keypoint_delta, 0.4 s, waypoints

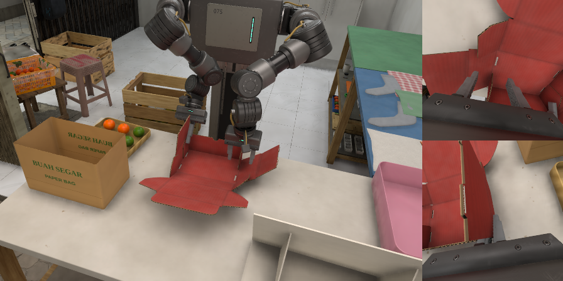R -52 698 998, -16 76 -63, -97 0 24, 5. L 140 672 872, 3 98 17, -97 -1 25, 62. Base. Camera 1533, 3 57 82, 100 -6 0

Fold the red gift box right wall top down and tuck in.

R500502500494500501504500499 L498496445499500497499501497 B500500500
